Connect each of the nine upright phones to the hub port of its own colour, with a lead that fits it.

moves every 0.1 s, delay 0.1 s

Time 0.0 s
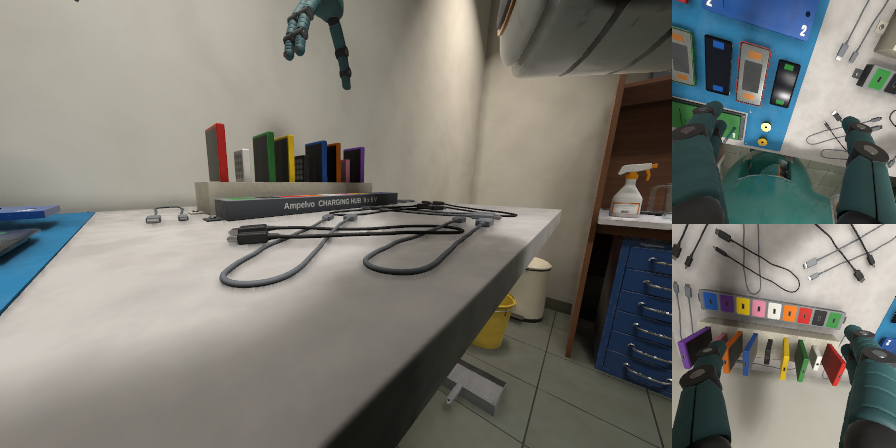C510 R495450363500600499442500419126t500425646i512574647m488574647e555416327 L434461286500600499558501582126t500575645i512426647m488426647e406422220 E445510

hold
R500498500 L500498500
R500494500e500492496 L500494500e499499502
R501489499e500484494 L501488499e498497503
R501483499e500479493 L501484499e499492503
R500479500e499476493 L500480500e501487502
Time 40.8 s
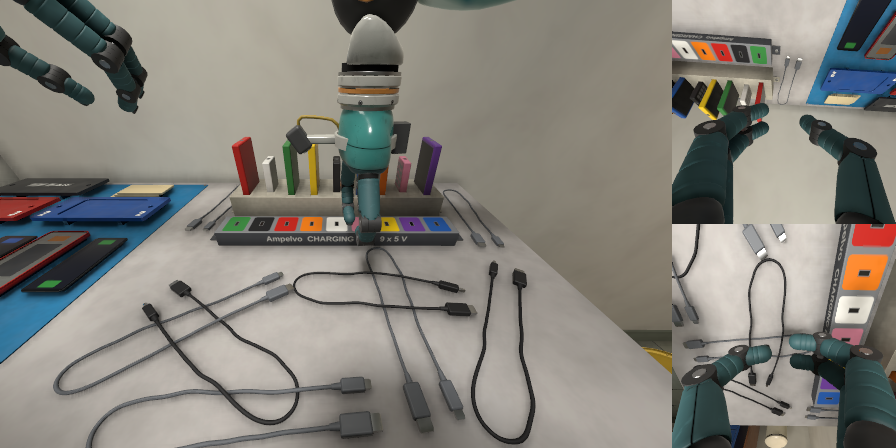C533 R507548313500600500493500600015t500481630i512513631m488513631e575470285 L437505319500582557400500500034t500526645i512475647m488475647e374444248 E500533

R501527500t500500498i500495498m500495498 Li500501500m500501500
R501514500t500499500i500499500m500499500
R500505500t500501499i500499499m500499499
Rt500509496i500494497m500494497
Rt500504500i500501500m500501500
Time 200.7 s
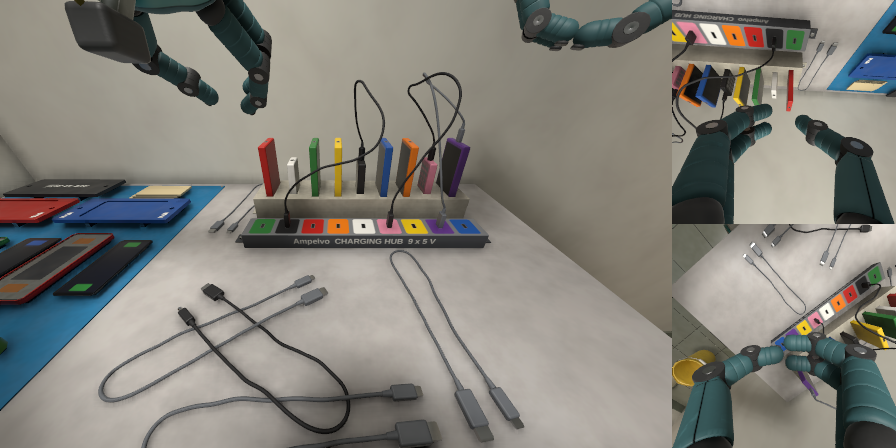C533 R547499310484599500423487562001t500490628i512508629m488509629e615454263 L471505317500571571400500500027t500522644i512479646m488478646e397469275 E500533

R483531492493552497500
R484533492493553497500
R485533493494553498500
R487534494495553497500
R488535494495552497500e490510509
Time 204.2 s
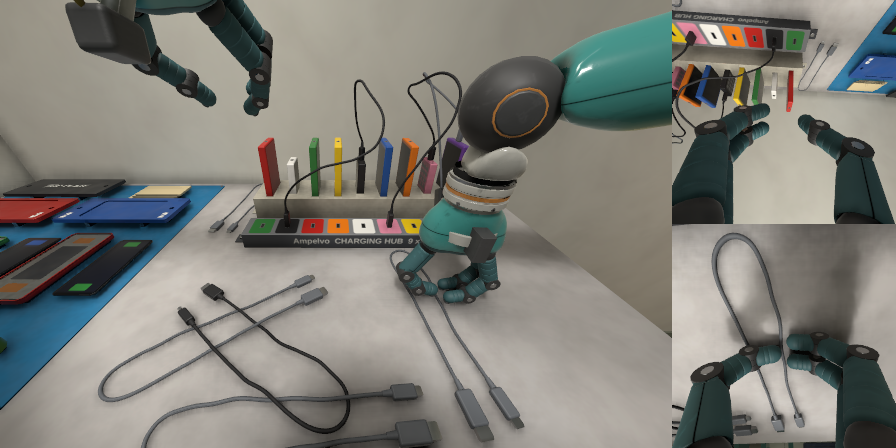C533 R535566302499600500600501498005t500489629i512511631m488510631e601484273 L471505317500571571400500500031t500524645i512477647m488476647e397469275 E500533

R500500500
hold
Rm500501501
hold
hold
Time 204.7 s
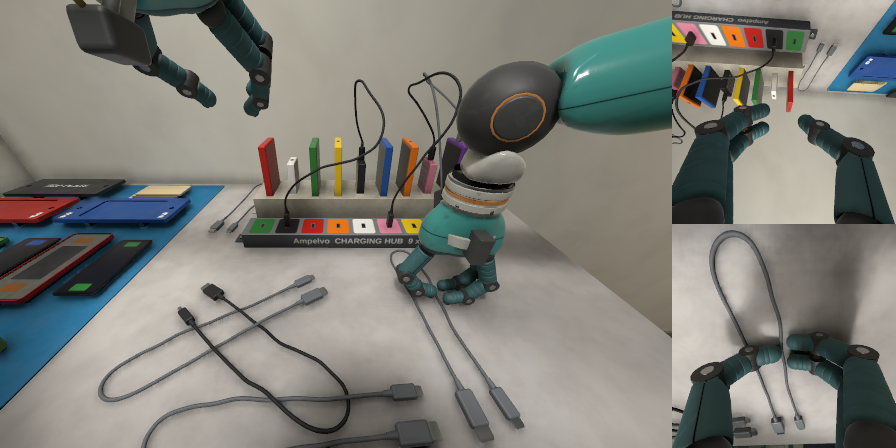C533 R535567302499600500600501498005t500489629i512511630m488510630e600484273 L471505317500571571400500500031t500524645i512477647m488476647e397469275 E500533

hold
Rt500502500i500498500m500498500
Rt500505500i500495500m500495500
R500501500
Rt500504500i500495500m500495500
Rt500504500i500495500m500495500
R500502499t500504500i500495500m500495500
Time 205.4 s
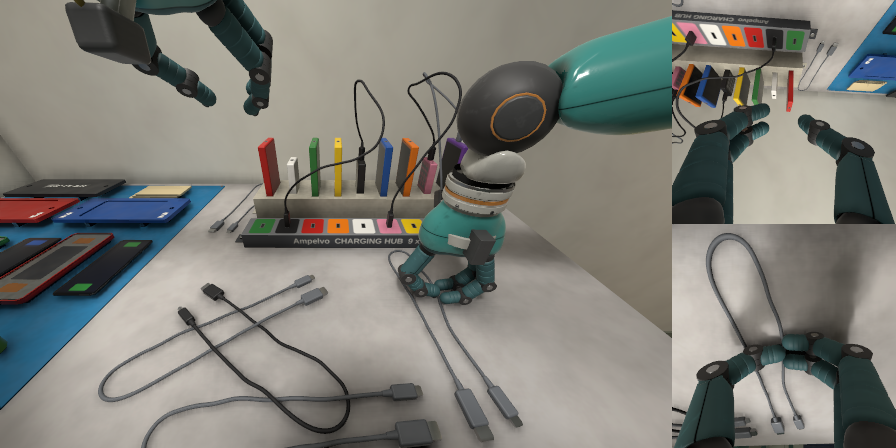C533 R535567302499600500600501498000t500493630i512506631m488506631e600484273 L471505317500571571400500500031t500524645i512477647m488476647e397469275 E500533

Rt500499500i500494500m500495500
R500502499t500503498i500497498m500497498
Rt500506496i500495496m500495496
R499501500t500510494i500494495m500493495
R500501500
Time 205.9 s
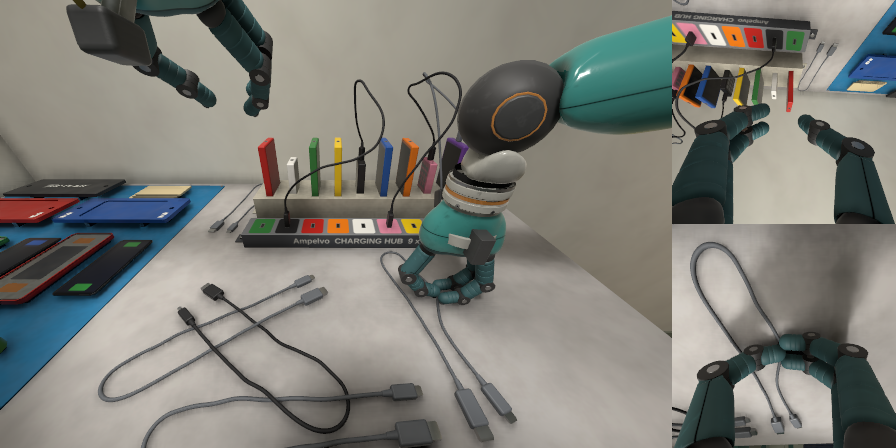C533 R535566302499600500600501498000t500493630i512504631m488504631e601484273 L471505317500571571400500500031t500524645i512477647m488476647e397469275 E500533

Rt500508495
hold
hold
hold
hold
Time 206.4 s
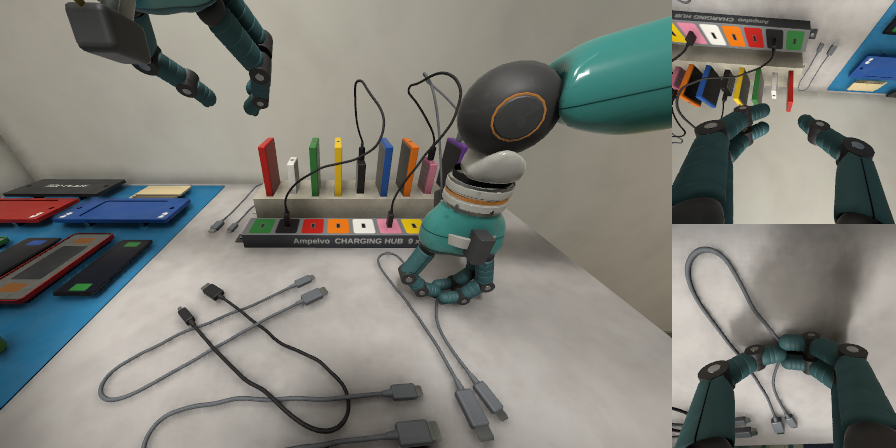C533 R535566302499600500600501498000t500494630i512504631m488504631e601484273 L471505317500571571400500500031t500524645i512477647m488476647e397469275 E500533

hold
hold
R500494500
R500485500
R499471500500495501500
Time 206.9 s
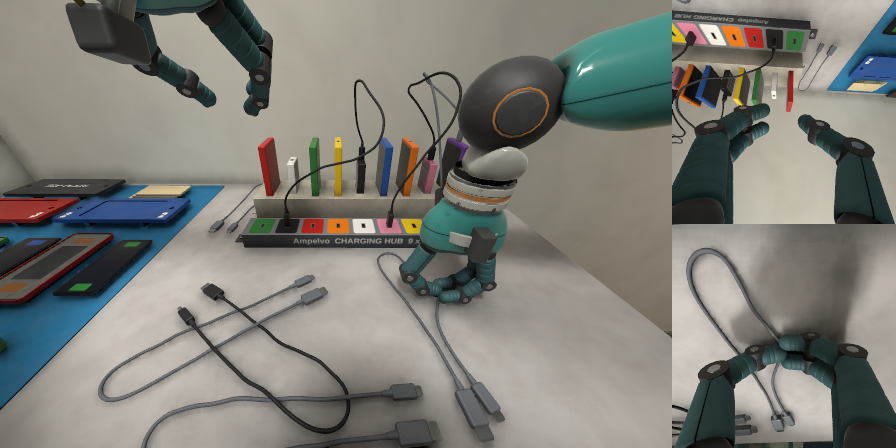C533 R535565302500600500600500498000t500494630i512503631m488504631e601484273 L471505317500571571400500500031t500524645i512477647m488476647e397469275 E500533

R499461500500488503500
R500451502501478505500
R500445503502468507500
R499443504503459509500e515469491
R498444505505454511500
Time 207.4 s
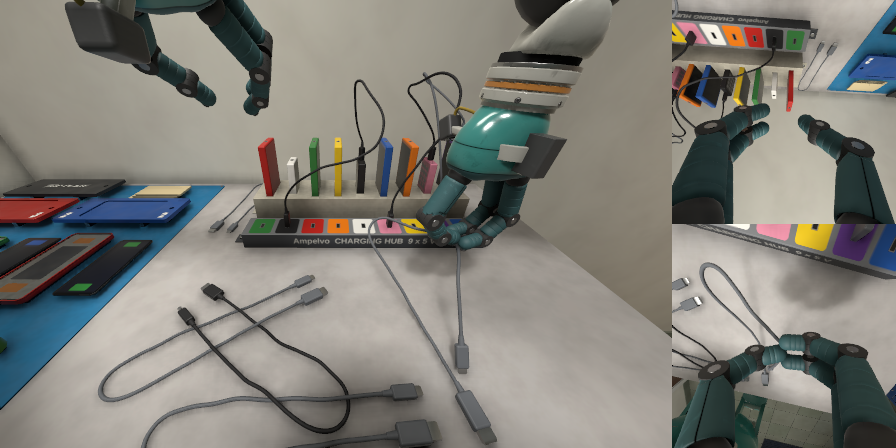C533 R534541303491600501593508536000t500494630i512503631m488504631e606472271 L471505317500571571400500500031t500524645i512477647m488476647e396469275 E500533

R497444507508452511500
R496444507510451511500
R495444508512451511500
R494445508514452511500
R490446508516453511500
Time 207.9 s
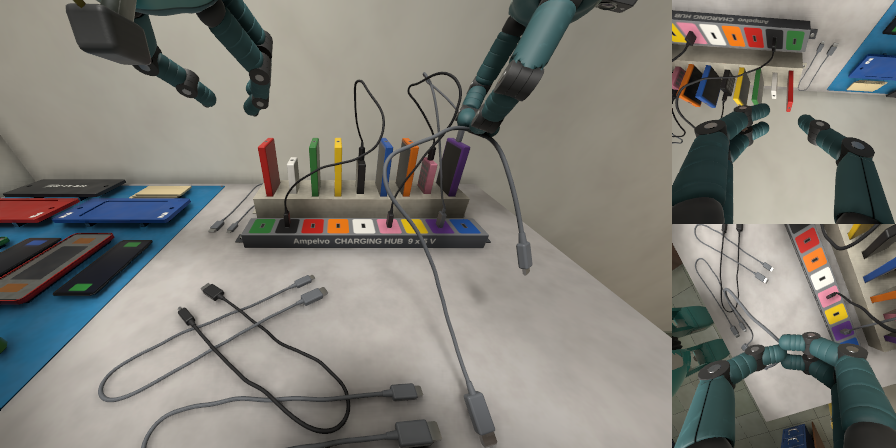C533 R532510307470595501528509595000t500494630i512503631m488504631e612461266 L471505317500571571400500500031t500524645i512477647m488476647e396469275 E500533

R485448507518454511500
R478452506521454511500e491493507
R471456506523455511500
R464464507524456511500
R459472509525458511500
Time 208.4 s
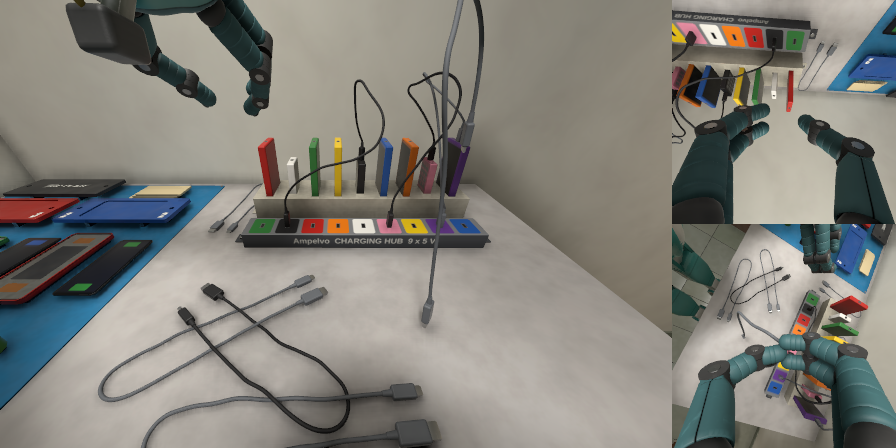C533 R520484311450587501450471581000t500494630i512503631m488504631e609457269 L471505317500571571400500500031t500524645i512477647m488476647e397469275 E500533

R459481511525464510500
R464487512522470509500
R473491512516478507500
R483492511511486504500
R492489509506494502500
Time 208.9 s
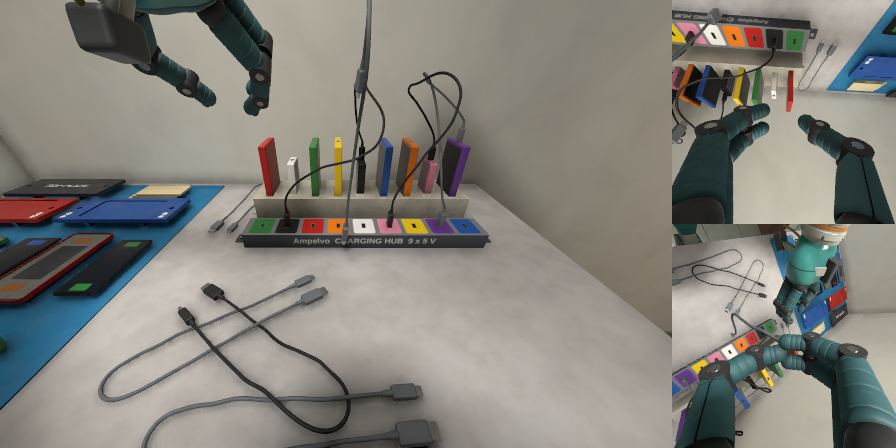C533 R501475317437578500425440528000t500494630i512503631m488504631e595461278 L471505317500571571400500500031t500524645i512477647m488476647e397469275 E500533

R498485508 L501501500
R500483508 L508505498502502500500
R500483509500500500500 L517512497504504499500
R500482509e492486502 L531522494508507499500
R500482509e492486501 L543529493511509499500
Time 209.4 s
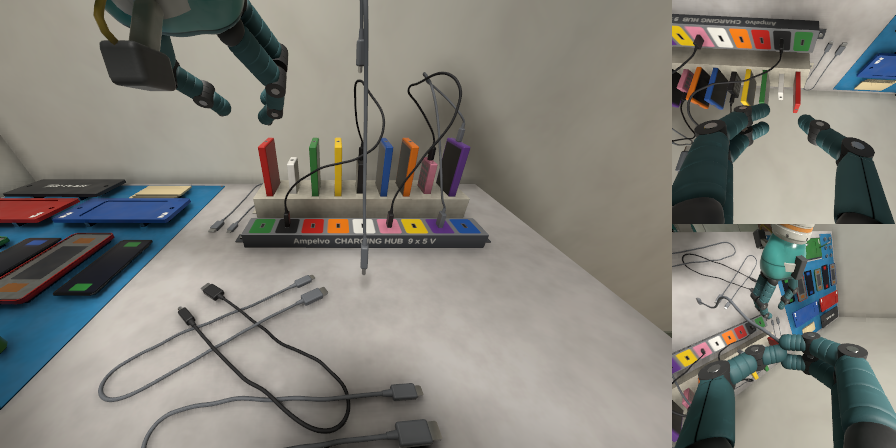C533 R500467321436577500425438523000t500494630i512503631m488504631e590458280 L476508317503567574400501504031t500524645i512477647m488476647e399471276 E500533

R501483509e491488502 L549532491512510499500
R500484508e491490502 L547530492512509499500
R500489506e493492501 L536524493510507499500
R500491504 L524515495507505499500
L512508497
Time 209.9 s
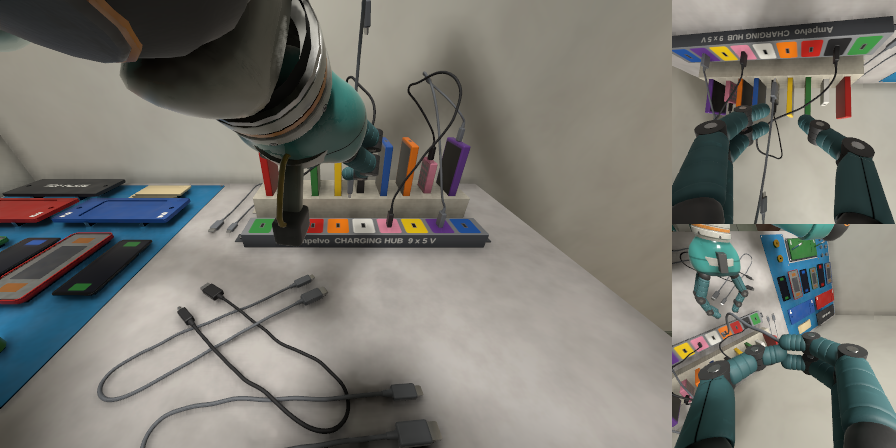C533 R500459325436577500425438523000t500494630i512503631m488504631e585452281 L499522312517551584402500519031t500524645i512477647m488476647e416486281 E500533

L503504499501501500500
hold
hold
hold
hold
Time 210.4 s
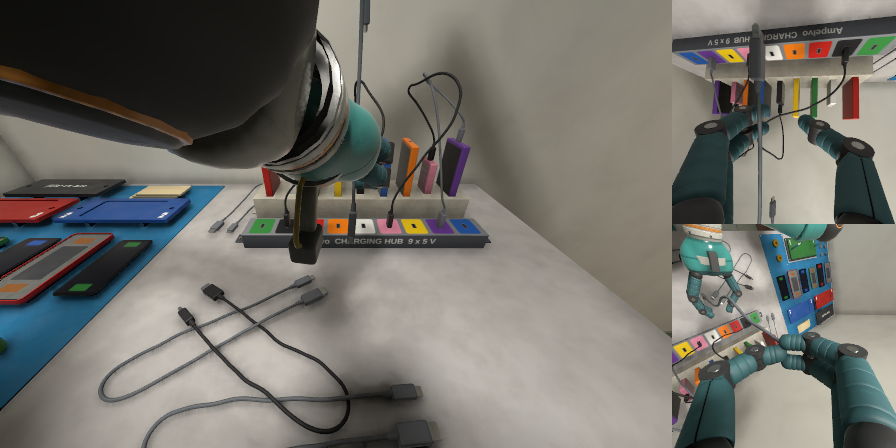C533 R500459326436577500425438523000t500494630i512503631m488504631e585451281 L501524312518550585402500521031t500524645i512477647m488476647e418489281 E500533

hold
hold
hold
hold
hold
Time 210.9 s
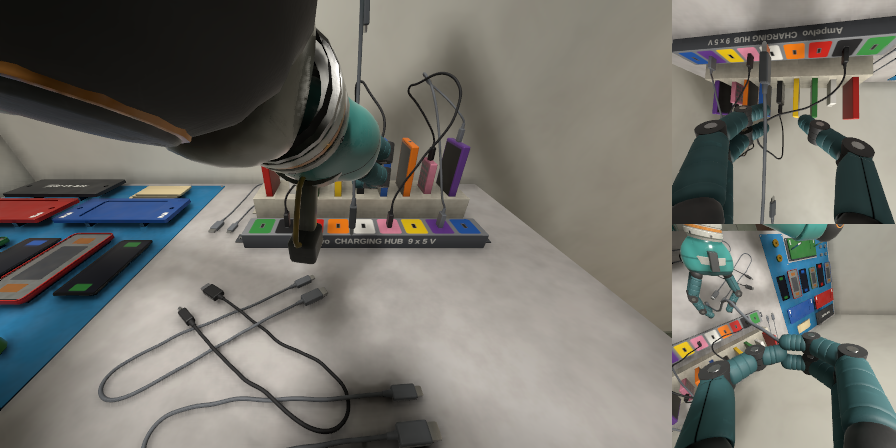C533 R500459326436577500425438523000t500494630i512503631m488504631e585451281 L501524312518550585402500521031t500524645i512477647m488476647e418488281 E500533

hold
hold
L502500500
L504501500
L507502500
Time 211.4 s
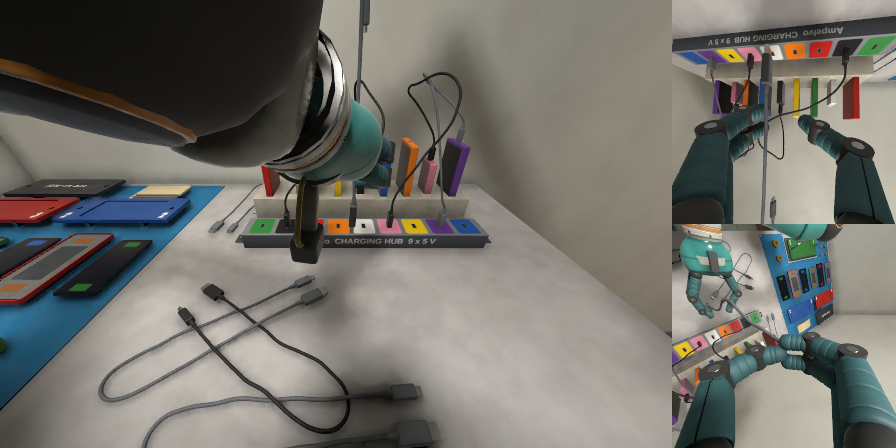C533 R500459326436577500425438523000t500494630i512503631m488504631e585451281 L501524312518550585402500521031t500524645i512477647m488476647e418489281 E500533

L509502500
L508502500
L505501501
L503501500
hold
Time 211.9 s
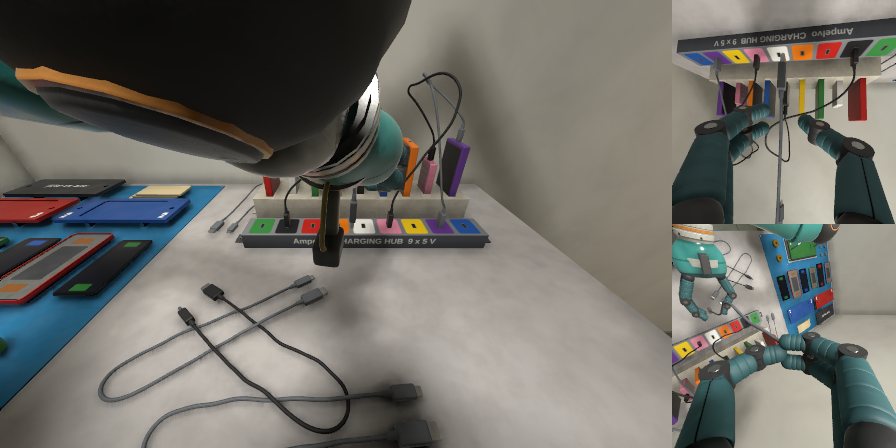C533 R500459326436577500425438523000t500494630i512503631m488504631e585451281 L505525312518550585402500521031t500524645i512477647m488476647e422490282 E500533

hold
hold
hold
hold
hold
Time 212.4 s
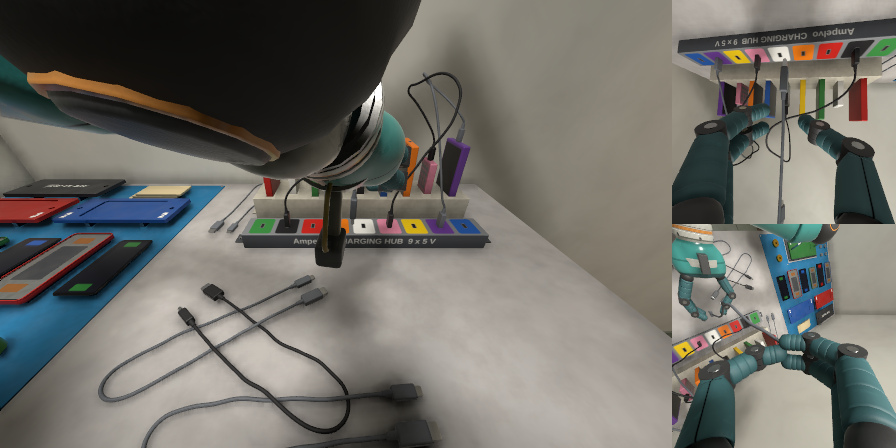C533 R500459326436577500425438523000t500494630i512503631m488504631e585451281 L505525312518550585402500521031t500524645i512477647m488476647e422490282 E500533

hold
hold
hold
hold
hold
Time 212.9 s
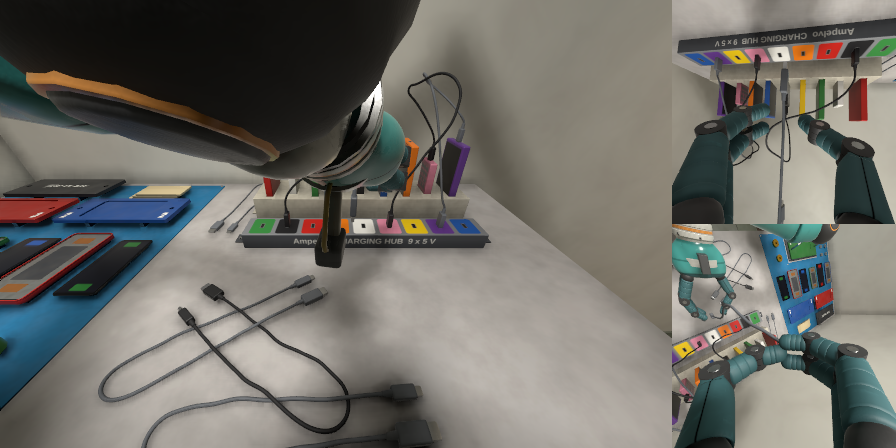C533 R500459326436577500425438523000t500494630i512503631m488504631e585451281 L505525312518550585402500521031t500524645i512477647m488476647e422490282 E500533

hold
hold
hold
hold
hold
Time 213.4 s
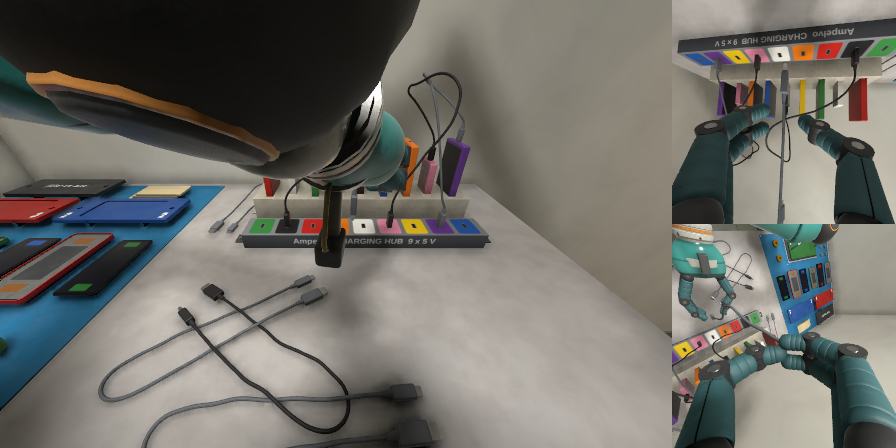C533 R500459326436577500425438523000t500494630i512503631m488504631e585451281 L505525312518550585402500521031t500524645i512477647m488476647e422490282 E500533

hold
hold
hold
hold
hold
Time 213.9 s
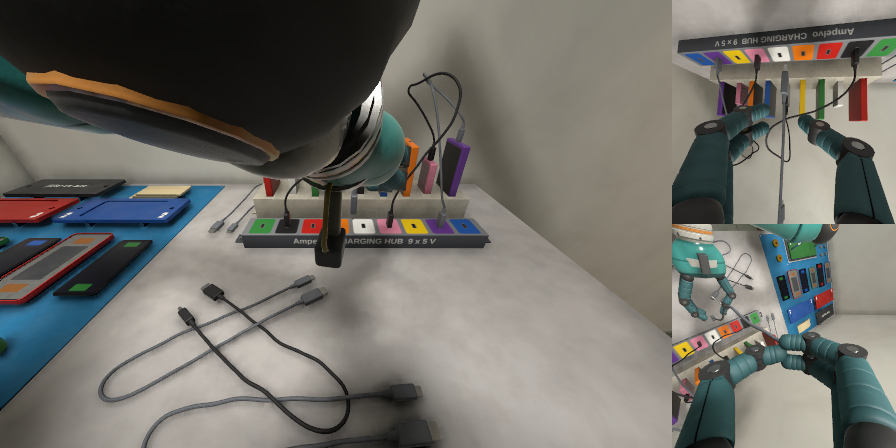C533 R500459326436577500425438523000t500494630i512503631m488504631e585451281 L505525312518550585402500521031t500524645i512477647m488476647e422490282 E500533

hold
L500503497500499500500
L501507494499498500500
L502514494499496501500
L503518498499494501500
L503518505499493501500
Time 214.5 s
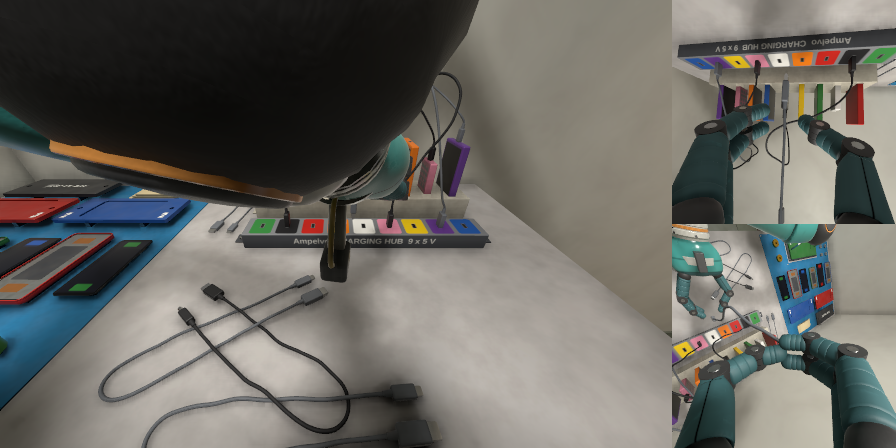C533 R500459326436577500425438523000t500494630i512503631m488504631e585451281 L505528310515551585402500518031t500524645i512477647m488476647e425493282 E500533

L503515512499494501500
L502510513500495501500
L501506511500497501500
hold
L500500502
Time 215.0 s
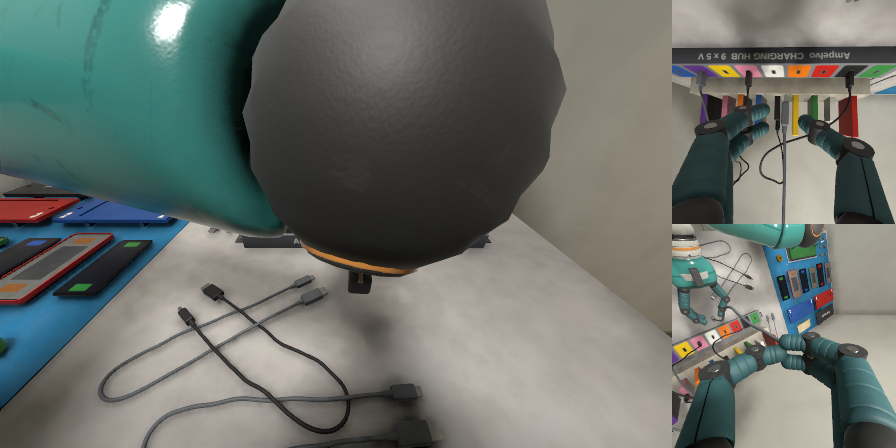C533 R500459326436577500425438523000t500494630i512503631m488504631e585451281 L506535315506551586400498508031t500524645i512477647m488476647e430497281 E500533

hold
hold
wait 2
L500500500500499500500
hold
hold
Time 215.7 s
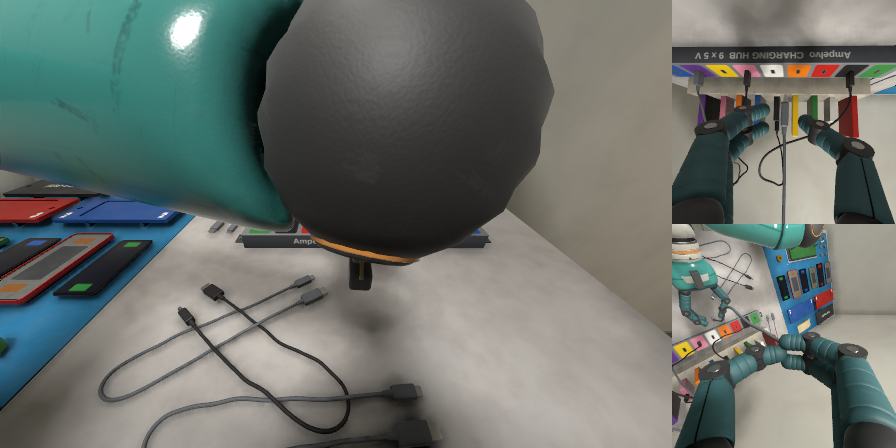C533 R500459326436577500425438523000t500494630i512503631m488504631e585451281 L506535316505552586400498507031t500524645i512477647m488476647e430497281 E500533

hold
L500501501t500495500i500505500m500505500
L500501503
L500501504i500505500m500505500
L500500504t500495500i500505500m500505500
Li500505500m500505500
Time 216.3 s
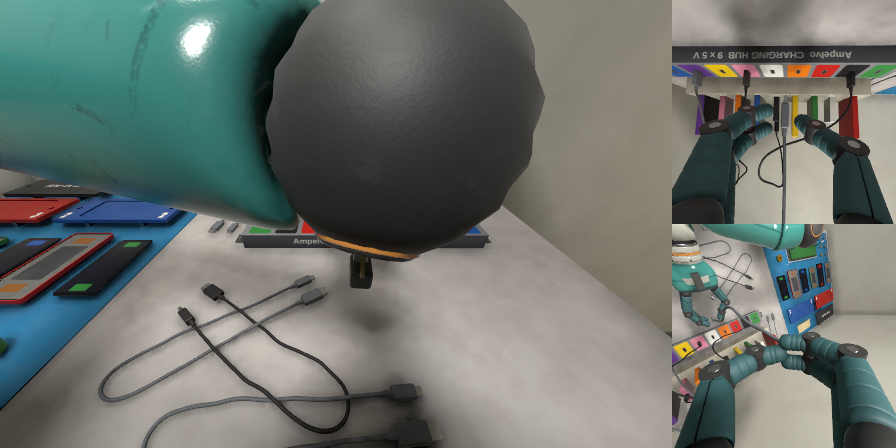C533 R500459326436577500425438523000t500494630i512503631m488504631e585451281 L506535317505552585400498507022t500520645i512481647m488480647e430497281 E500533

L500500501t500496500i500505500m500505500
Lt500496500i500506500m500505500
Lt500496500i500506500m500505500
Lt500496500i500506500m500505500
Lt500496500i500506500m500506500
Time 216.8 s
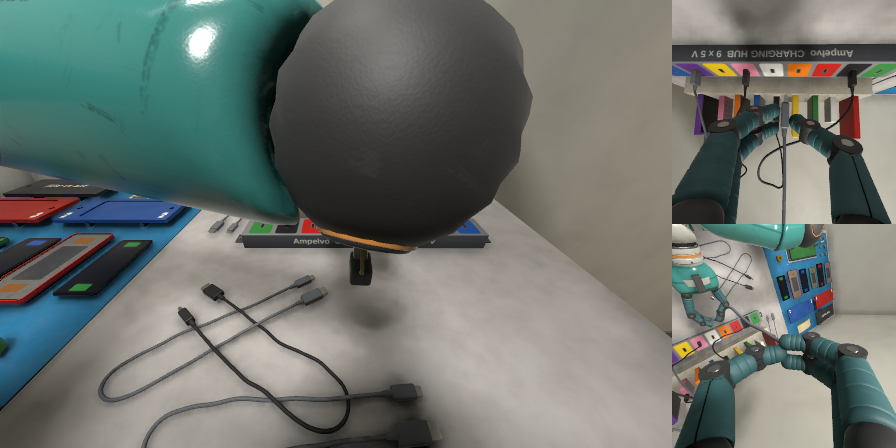C533 R500459326436577500425438523000t500494630i512503631m488504631e585451281 L506535317505552586400498507009t500514645i512489647m488487647e430497281 E500533

Lt500501500i500501500m500506500
Lt500487494i500511495m500510495
Lt500473484i500521488m500519489
Lt500464475i500528482m500526483
Lt500466476i500528483
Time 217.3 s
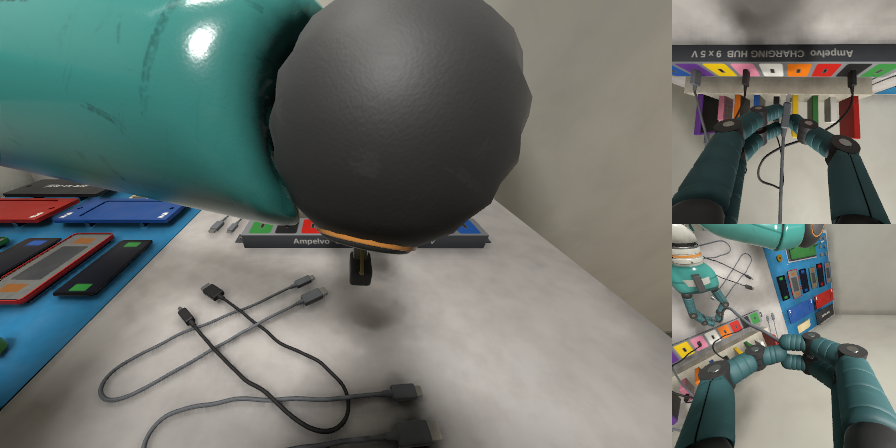C533 R500459326436577500425438523000t500494630i512503631m488504631e585451281 L506535317505552586400498507003t500511645i512492647m488491646e430497281 E500533

Lt500467478
hold
Lt500470481i500526485m500525486
Lt500475485i500522488m500521489
Lt500477488i500520490m500519491
hold
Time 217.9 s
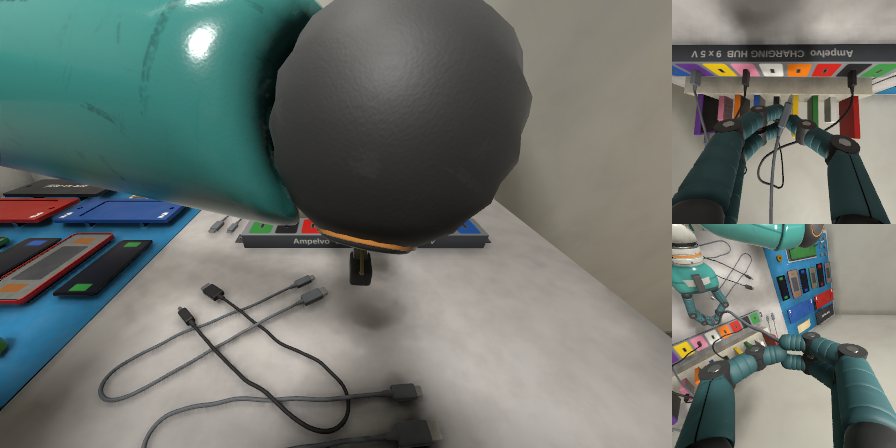C533 R500459326436577500425438523000t500494630i512503631m488504631e585451281 L506535317505552586400498507000t500510643i512493646m488492646e430497281 E500533

Lt500477487
hold
R503504500499501500500 L498501504501501498500e495498501
R506509500498503500500 L496503508502501495500e489499499
R512516501496505499500 L494507515502501490500
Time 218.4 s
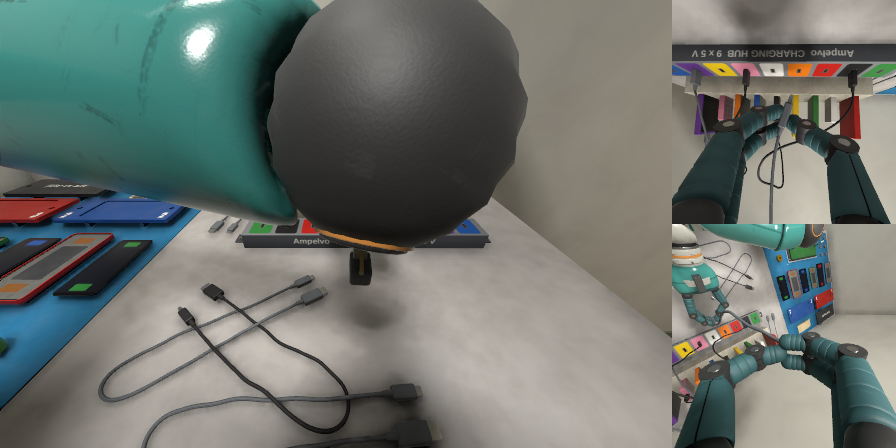C533 R501459326436577500425438524000t500494630i512503631m488504631e585451281 L506535318506551586400499508001t500510644i512492646m488491646e430496281 E500533

R517521501494507498500 L491509521503502487500
R520526502493508498500 L489515524504502486500t500475485i500521488m500521489
R520527502493508498500 L490518525504502486500
R521527501493509498500 L492520521503502488500t500477487i500520489m500519490
R521528501493509498500 L494520516502502492500t500474484i500523487m500522488
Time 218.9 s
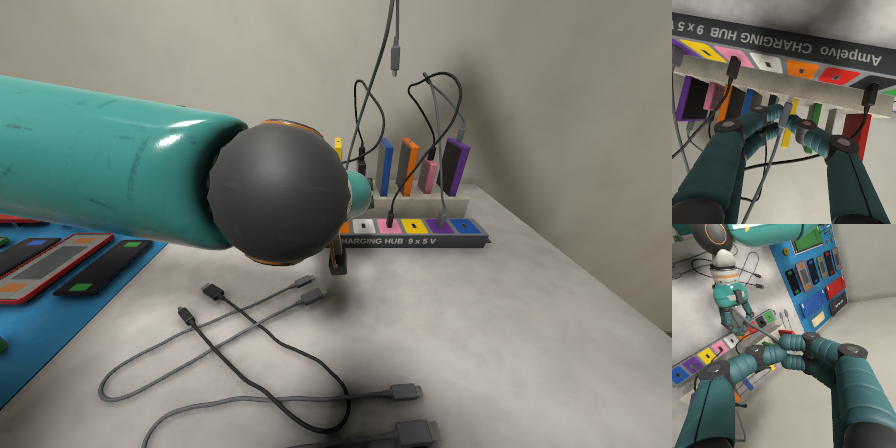C533 R509470326438579500428443539000t500494630i512503631m488504631e593458279 L502542329519544588403520511000t500510644i512493646m488492646e418501277 E500533

R521528501493509498500 L497516510501502496500i500522488
R521527501493509498500 L499511506t500477487i500520490m500519490e500502499
R520525501493509498500 L500506503
R519524501494508498500e514506491
R514519501496506498500
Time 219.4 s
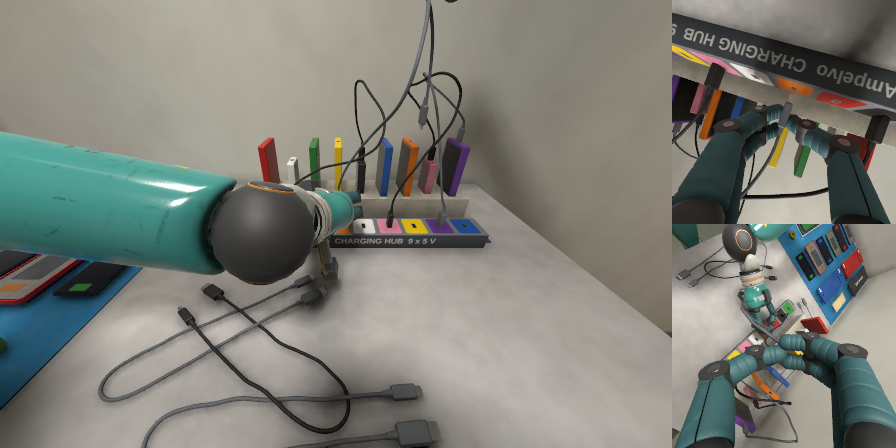C533 R521485327441581500434452558000t500494630i512503631m488504631e602464274 L501549334524540588405528513001t500510644i512492646m488491646e415504274 E500533

R509512500497504499500
R504506500
hold
hold
hold
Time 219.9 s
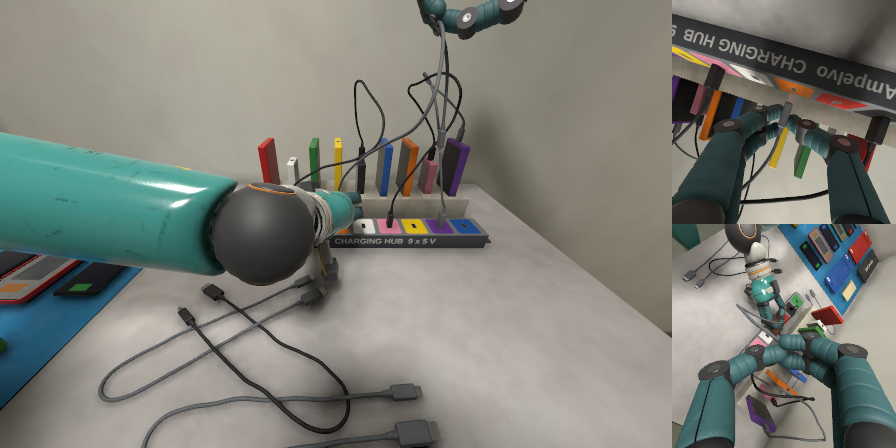C533 R525491327442582500437456564000t500494630i512503631m488504631e605466272 L501549334524541588405528513001t500510644i512492646m488491646e415504274 E500533

hold
hold
hold
L500501499499500499500
L500503499
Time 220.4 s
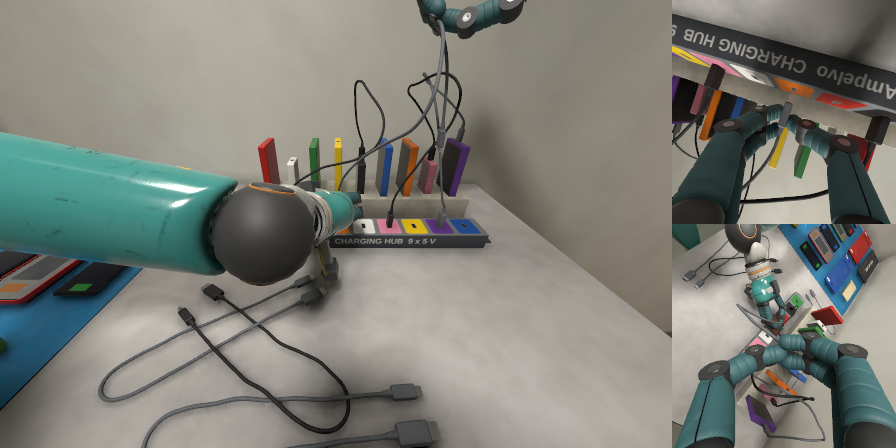C533 R525491327442582500437456564000t500494630i512503631m488504631e605466272 L501549334524541588405528513001t500510644i512492646m488491646e415504274 E500533

L500504500
L500505500
L500505500
L500505500
L500504499t500475485i500521488m500521489
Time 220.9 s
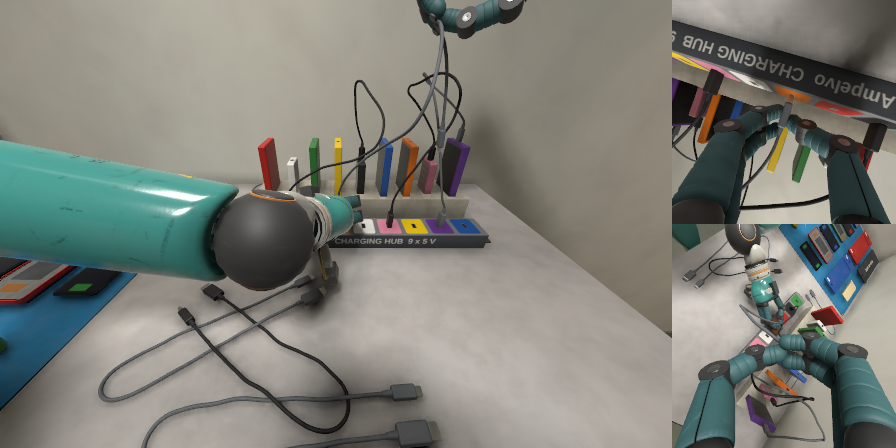C533 R525491327442582500437456564000t500494630i512503631m488504631e605466272 L501551334524541588405529513001t500510644i512493646m488491646e415505274 E500533

Lt500472482i500524486m500523487
Lt500469479i500527484m500526485
Lt500468478i500528483m500527484
hold
hold
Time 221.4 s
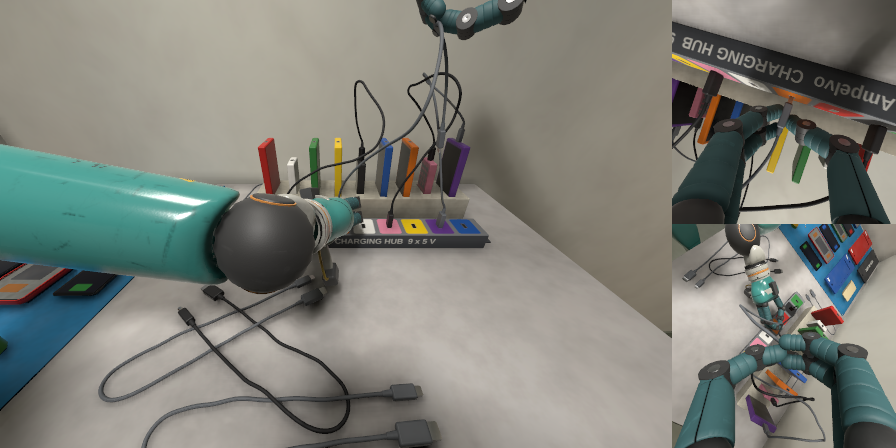C533 R525491327442582500437456564000t500494630i512503631m488504631e605466272 L501551334525541588405529513000t500509643i512493646m488491646e416506274 E500533

hold
L499507500
L499511499
L499514499499500500500
L498515499
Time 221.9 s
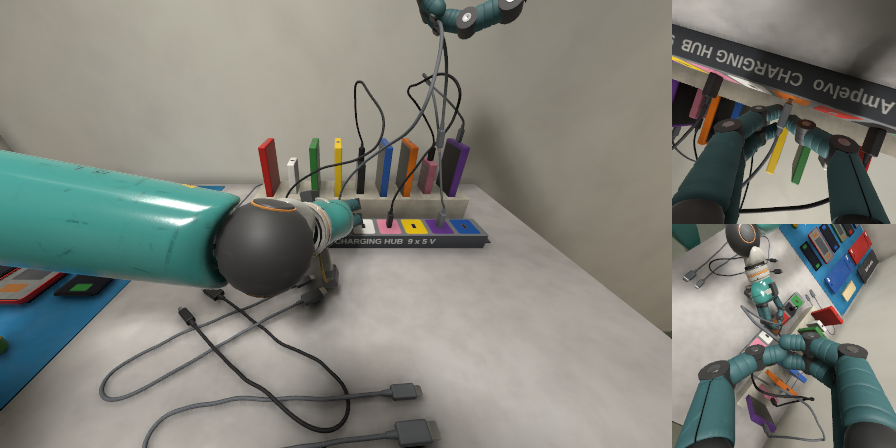C533 R525491327442582500437456564000t500494630i512503631m488504631e605466273 L501552334525540588405529514000t500509643i512493646m488491646e416506274 E500533

L498515499
L498513499
L499505499
L499501499
L499500499
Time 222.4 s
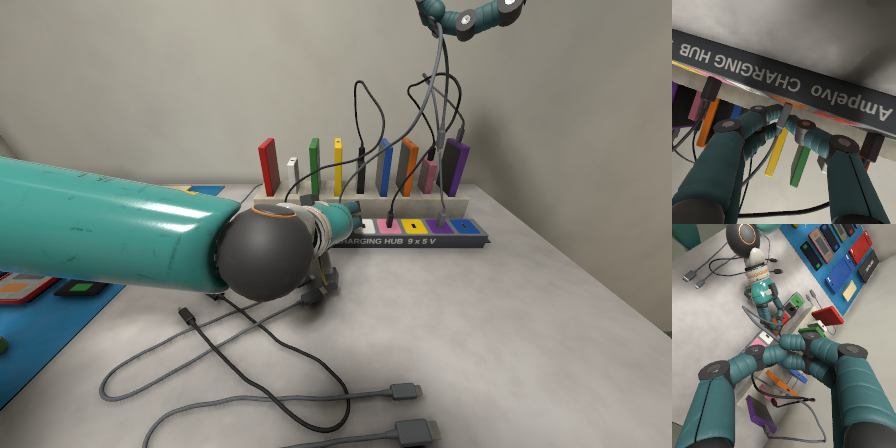C533 R525491327442582500437456564000t500494630i512503631m488504631e605466272 L501553334525540588405529513000t500508643i512492646m488491646e416507273 E500533

hold
hold
hold
hold
Lt500470480i500527484m500527485
Lt500478487i500519489m500519490
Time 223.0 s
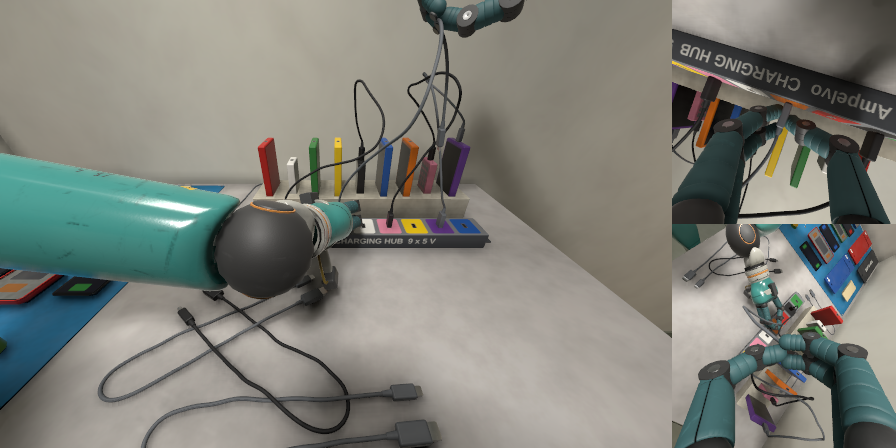C533 R525491327442582500437456564000t500494630i512503631m488504631e605466272 L501553334525541588405529513000t500508643i512492646m488491646e415507273 E500533

Lt500496498i500503497m500503498
Lt500509502i500492500m500492500
Lt500511503i500490501m500491501
Lt500511503i500490501m500491501
Lt500505501i500495500m500495500
Lt500501500i500499500m500499500
Lm500501500
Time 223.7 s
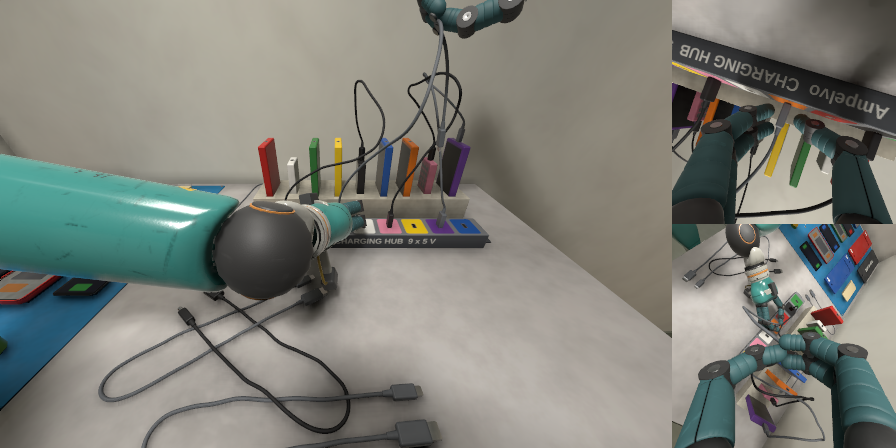C533 R525491327442582500437456564000t500494630i512503631m488504631e605466272 L501553334525541588405529513022t500520646i512481647m488481647e415507273 E500533

hold
L500500499
L499496494
L498490486e494496501
L498481476e492493501
L500473469e494493502
L509464469498498499500e505492506
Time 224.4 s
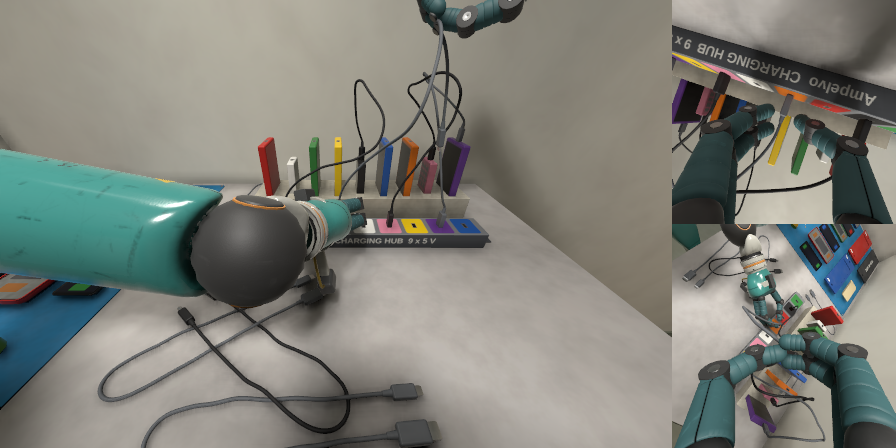C533 R525491327442582500437456564000t500494630i512503631m488504631e605466272 L500548328525541588405529513021t500520646i512482647m488482647e413505273 E500533

L517460474495496498500e518492511
L526456481493494497500e532491514
L532456486490491496500e544490516
L534455490489490495500e552488515
L534456492489489495500e554486512
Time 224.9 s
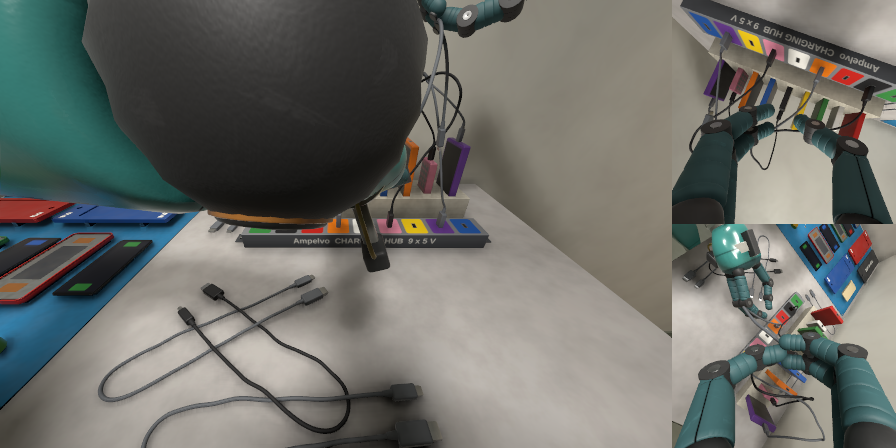C533 R525491327442582500437456564000t500494630i512503631m488504631e605466272 L510527315519549585406534502021t500520646i512482647m488482647e425500279 E500533

L530457496489489496500
L525459500490490497500
L517469504492493497500
L509479505495495498500
L503490504
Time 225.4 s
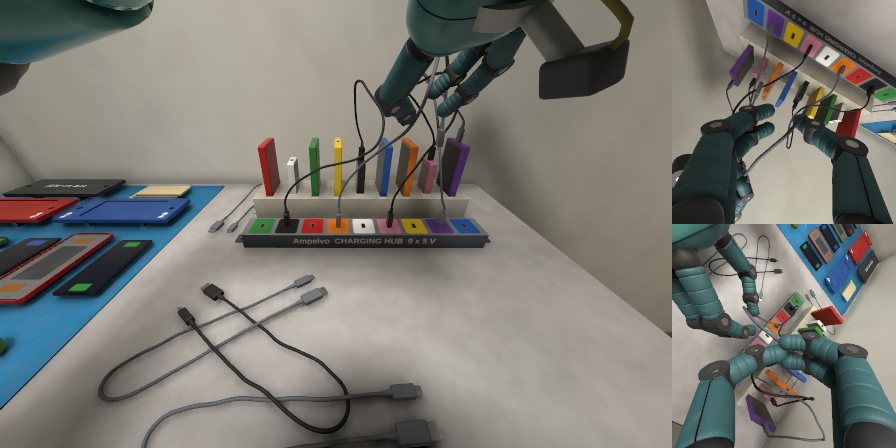C533 R525491327442582500437456564000t500494630i512503631m488504631e605466272 L524506314508563577410538479021t500520646i512482647m488482647e449492283 E500533

hold
hold
hold
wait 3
L503503501500499499500t500505500i500494500m500494500
L508507503
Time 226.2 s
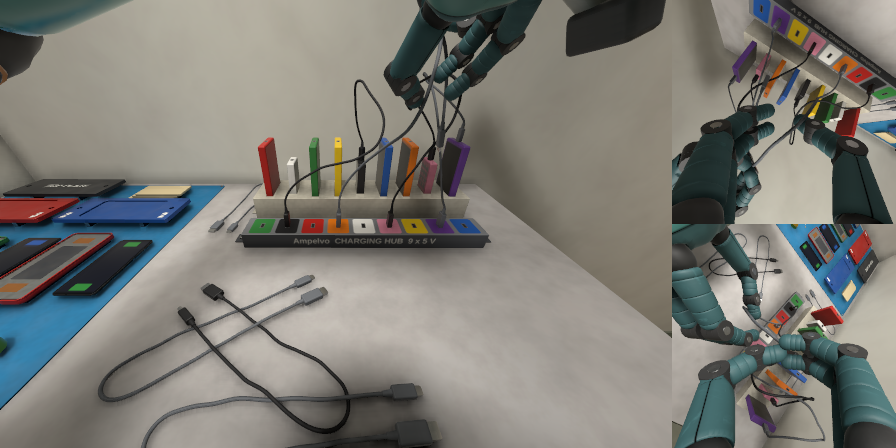C533 R525491327442582500437456564000t500494630i512503631m488504631e605466272 L525503314507564576411538476021t500520646i512482647m488482647e451490283 E500533

L513513507500498498500
L517517510500498496500i500498500
L518520517500497495500
L516520523501497495500
L511517526501497496500
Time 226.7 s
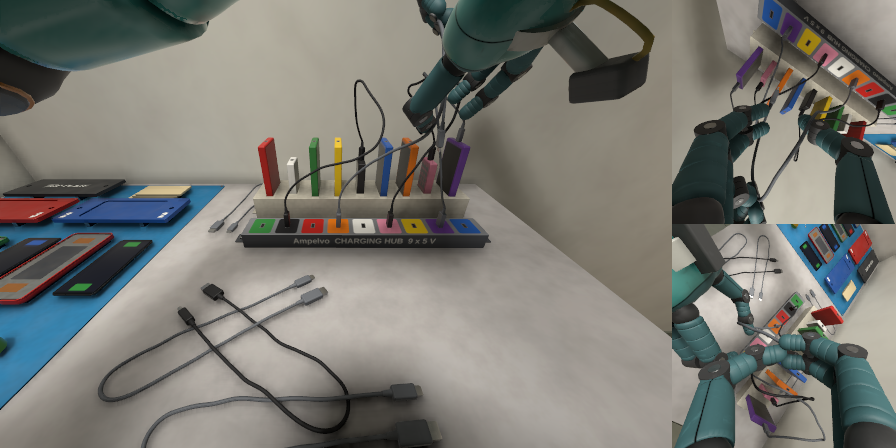C533 R525491327443582500437456564000t500494630i512503631m488504631e605466272 L532510319507564576414543472031t500524646i512476647m488476647e456493281 E500533

L506513524500498496500
L503507520500498497500t500501500
L501504514500499498500
hold
hold
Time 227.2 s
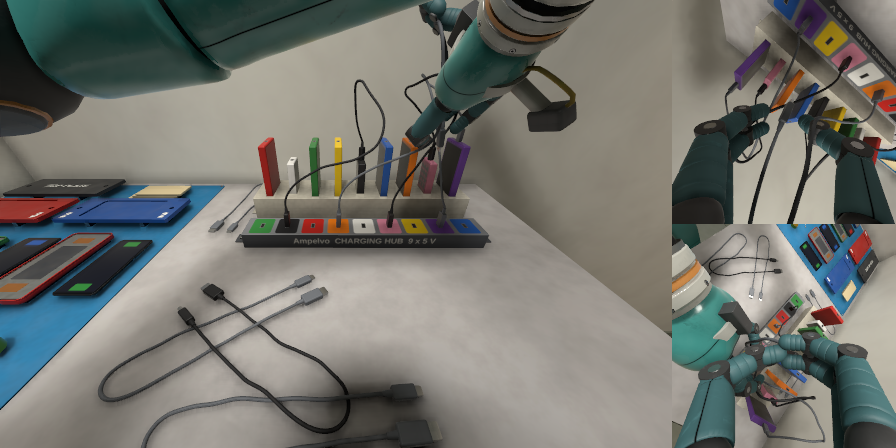C533 R525491327443582500437456564000t500494630i512503630m488504631e605466272 L535516331508563577418548469032t500525646i512476647m488476647e458495280 E500533

L500500500
hold
hold
hold
hold
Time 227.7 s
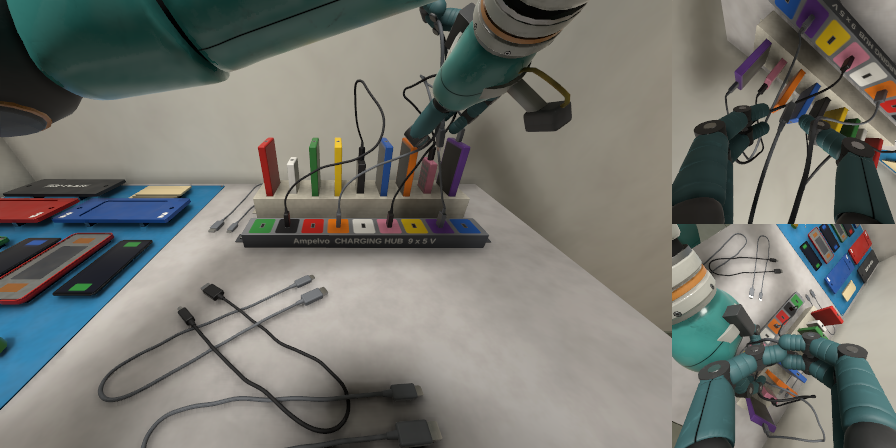C533 R525491327442582500437456564000t500494630i512503630m488504631e605466272 L535516331508563577418548469032t500525646i512476647m488476647e458495280 E500533

L500498498t500495500i500505500m500505500
L500497496
L500498496t500495500i500505500m500505500
Lt500495500i500505500m500505500
Lt500495500i500505500m500505500
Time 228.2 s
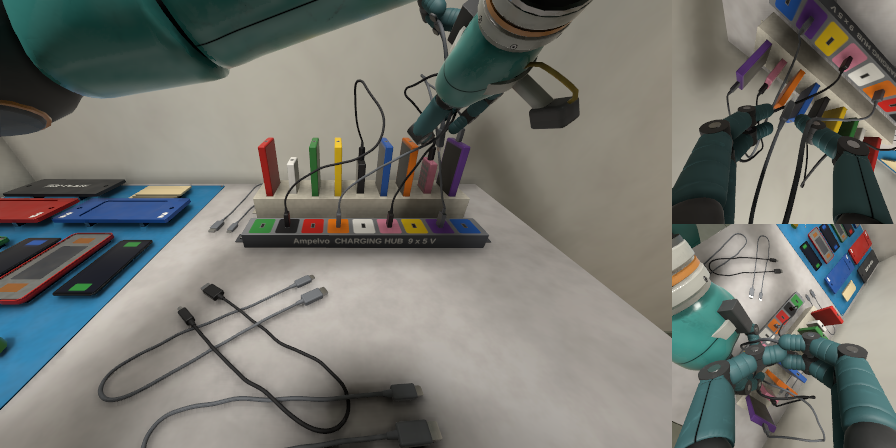C533 R525491327442582500437456564000t500494630i512503630m488504631e605466272 L535515330508563577418548469022t500520646i512481647m488481647e458495280 E500533

Lt500495500i500505500m500505500
Lt500495500i500506500m500505500
Lt500495500i500506500m500505500
Lt500495500i500506500m500505500
Lt500495500i500506500m500505500
